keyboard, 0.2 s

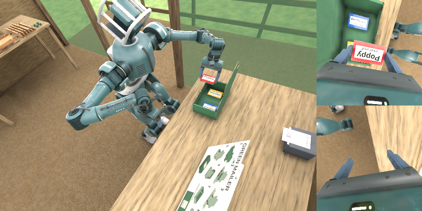R -163 778 469, 1 100 0, 82 -1 -57, 99. L 183 793 745, -19 94 -27, -84 -1 54, 89. Base. Camera 1744, -13 80 58, 99 16 0

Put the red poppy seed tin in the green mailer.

L> d11 f13 s39 x8
